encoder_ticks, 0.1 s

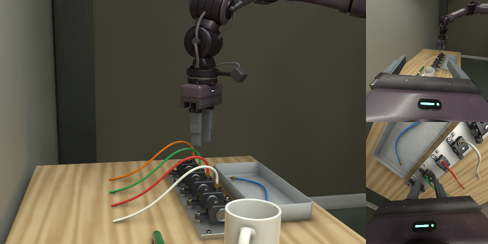R joints 104 36 -115 86 -73 12 4, 543 -214 119, 1 0 -100, 71 70 1, 36. L joints 40 94 -58 95 10 66 -106, 501 338 318, 35 -93 -7, -93 -34 -16, 110. Torso joints 774. Base. Camera 844 664 333, -28 -94 -19, -96 28 1
3230,2462,735,3028,1215,2182,2099,36,2502,3112,1391,3133,2167,2804,841,110,774,0,0,2048

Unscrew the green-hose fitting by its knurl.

3206,2457,735,3016,1227,2171,2125,36,2502,3113,1390,3133,2170,2804,842,110,774,0,0,2048
